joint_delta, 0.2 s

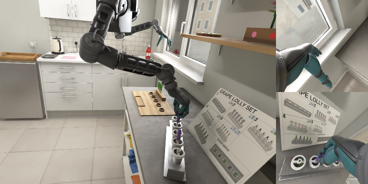R joints -11 53 -15 106 12 -58 66, 452 -434 156, 1 0 -100, 86 -50 1, 2, tips 14 36 125, 24 50 126, 6 56 126, -10 43 56. L joints -45 39 55 133 64 -74 -3, 323 499 383, 0 0 -100, -100 0 0, 96, tips 15 12 123, 21 -106 124, 4 -106 125, -13 -107 122. Torso joints 635. Base. Camera 334 -1195 553, -12 92 -37, 98 16 8

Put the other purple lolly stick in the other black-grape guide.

R507483488476483514498498t500510497i499497499m500493496r499500501 Li500500500m500500500 B500500500
